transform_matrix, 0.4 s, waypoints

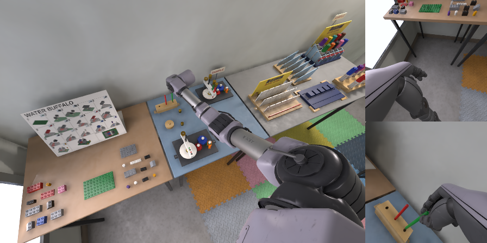R 646 -526 173, 10 -3 -99, 96 -26 11, 1, tips 15 38 124, 21 56 125, 5 52 125, -11 41 61, -27 38 55. L 77 288 92, -41 -34 -84, -86 -17 49, 96, tips 15 12 123, 26 -105 124, 5 -106 125, -16 -106 122, -40 -102 103. Base. Head -53 60. Camera 200 -53 895, 30 -40 -87, -80 -60 0
right matrix: 0.260 0.960 0.102 0.646 0.966 -0.258 -0.033 -0.526 -0.005 0.107 -0.994 0.173; gripper: 0.001; thumb: 0.015 0.038 0.124; index: 0.021 0.056 0.125; middle: 0.005 0.052 0.125; ring: -0.011 0.041 0.061; little: -0.027 0.038 0.055
left matrix: 0.310 -0.856 -0.413 0.077 -0.924 -0.169 -0.344 0.288 0.225 0.488 -0.843 0.092; gripper: 0.096; thumb: 0.015 0.012 0.123; index: 0.026 -0.105 0.124; middle: 0.005 -0.106 0.125; ring: -0.016 -0.106 0.122; little: -0.040 -0.102 0.103
base: 0.000 0.000 0.000
head: -0.922 1.048

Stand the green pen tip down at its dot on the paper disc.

right matrix: -0.160 0.981 0.113 0.566 0.987 0.159 0.015 -0.479 -0.004 0.114 -0.993 0.211; gripper: 0.000; thumb: 0.016 0.042 0.123; index: 0.021 0.053 0.125; middle: 0.005 0.050 0.125; ring: -0.011 0.040 0.062; little: -0.027 0.039 0.055
left matrix: 0.310 -0.856 -0.413 0.077 -0.924 -0.169 -0.344 0.287 0.225 0.488 -0.843 0.092
